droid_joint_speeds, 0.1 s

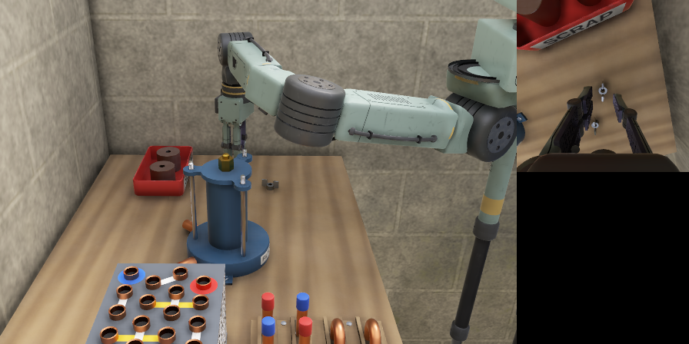R joints -33 102 86 104 -103 -91 -53, 689 -166 56, 0 0 -100, -31 -95 0, 34. Torso joints 618. Base. Camera 563 933 568, 6 -89 -45, -100 -7 0

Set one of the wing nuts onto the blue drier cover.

[-0.01, -0.11, 0.12, 0.06, 0.14, 0.10, -0.03, 0.71, 0.000, 0.000, 0.000, 0.00]
